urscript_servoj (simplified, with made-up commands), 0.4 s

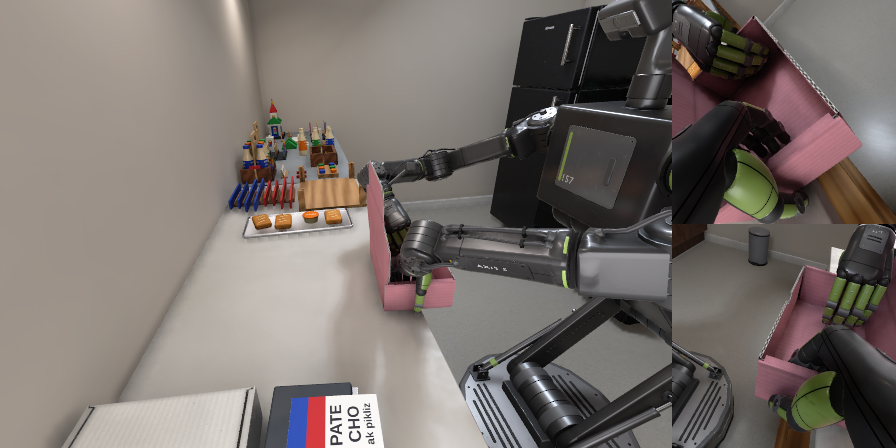R joints 59 35 -56 80 108 -89 -39, 433 -119 874, -44 7 -89, 7 100 4, 3, tips 14 35 124, 19 53 125, 5 53 126, -12 54 120, -27 55 109. L joints 88 34 -103 82 126 -54 -65, 491 77 858, 0 -2 -100, 13 99 -2, 52, tips 15 -13 124, 21 -82 125, 4 -78 125, -13 -81 121, -28 -83 109. Torso joints 375. Base. Camera 688 616 1312, -6 -90 -44, -99 9 -5
right: servoj([1.0280, 0.6111, -0.9803, 1.3881, 1.8850, -1.5583, -0.6829])
right: rq_move(246)
right: set_thumb([0.014, 0.035, 0.124])
right: set_index([0.019, 0.053, 0.125])
right: set_middle([0.005, 0.053, 0.126])
right: set_ring([-0.012, 0.054, 0.120])
right: set_little([-0.027, 0.055, 0.109])
left: servoj([1.5405, 0.5988, -1.7915, 1.4320, 2.1935, -0.9512, -1.1372])
left: rq_move(118)
left: set_thumb([0.015, -0.013, 0.124])
left: set_index([0.021, -0.082, 0.125])
left: set_middle([0.004, -0.078, 0.125])
left: set_ring([-0.013, -0.081, 0.121])
left: set_little([-0.028, -0.083, 0.109])
set_torso([0.375])
set_base([0.000, 0.000, 0.0000])

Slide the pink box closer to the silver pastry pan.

right: servoj([1.0513, 0.5409, -1.0137, 1.2382, 1.9097, -1.6428, -0.6625])
right: rq_move(255)
right: set_thumb([0.020, 0.070, 0.107])
right: set_index([0.020, 0.035, 0.116])
right: set_middle([0.005, 0.041, 0.119])
right: set_ring([-0.012, 0.052, 0.120])
right: set_little([-0.027, 0.054, 0.108])
left: servoj([1.5328, 0.5859, -1.8187, 1.4202, 2.1663, -0.9495, -1.1268])
left: rq_move(125)
left: set_index([0.022, -0.080, 0.125])
left: set_middle([0.004, -0.076, 0.126])
left: set_ring([-0.013, -0.080, 0.121])
set_base([0.000, 0.000, -0.0002])
